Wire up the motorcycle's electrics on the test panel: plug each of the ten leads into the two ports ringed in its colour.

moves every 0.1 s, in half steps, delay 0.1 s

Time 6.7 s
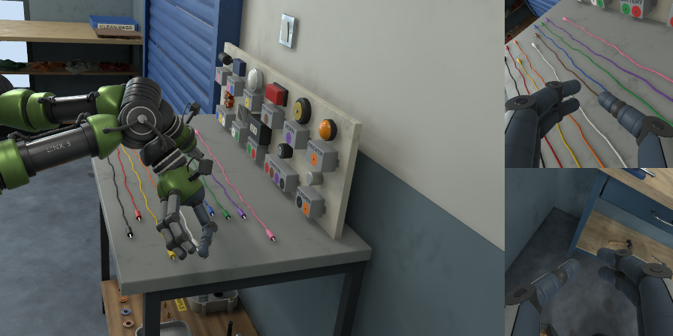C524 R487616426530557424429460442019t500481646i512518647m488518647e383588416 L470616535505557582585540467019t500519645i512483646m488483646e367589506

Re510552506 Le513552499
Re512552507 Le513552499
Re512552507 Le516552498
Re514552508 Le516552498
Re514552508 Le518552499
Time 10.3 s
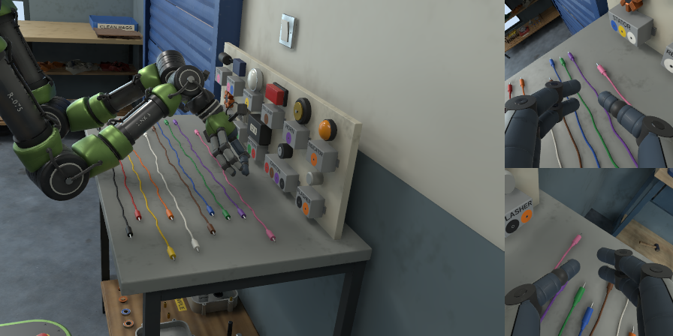C524 R504616511544557431442460429019t500481646i512518647m488518647e410616487 L466616614489556582590540484019t500519645i512483646m488483646e379616567

hold
hold
hold
hold
hold
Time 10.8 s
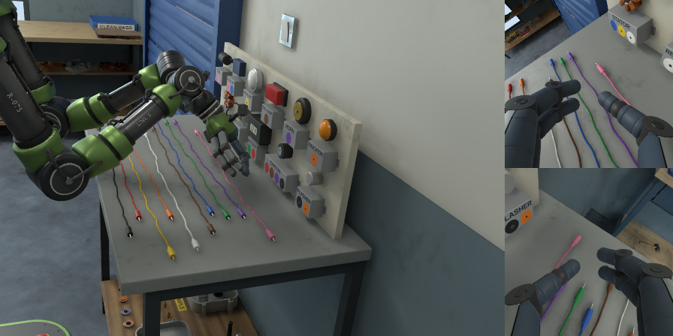C524 R504616512544557431442460429019t500481646i512518647m488518647e410615487 L466616615489557582590540484019t500519645i512483646m488483646e379616568

hold
hold
hold
R507496494500504500500 L500496511500496500500
R519496486500510500500 L505494526500492500500
R542508471500522500500 L513506555500482500500
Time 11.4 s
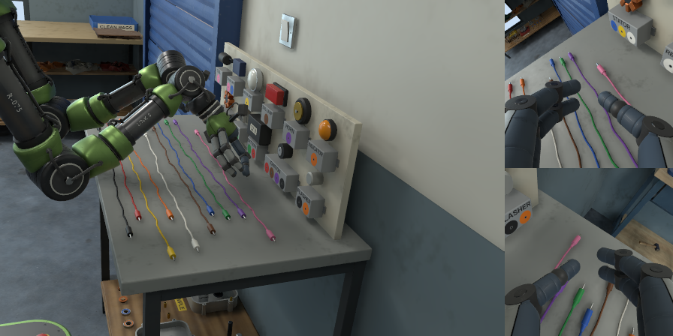C524 R504616512544557431441460430019t500481646i512518647m488518647e410615487 L466616616489557582590540485019t500519645i512483646m488483646e380616568

R565526457500532500500 L519526581500474500500
R582548447500538500500 L524550602500468500500
R586564442500540500500 L525566609501468498500
R575572448501532498500 L522572597501476498500
R558572457501524498500 L514572577501484498500
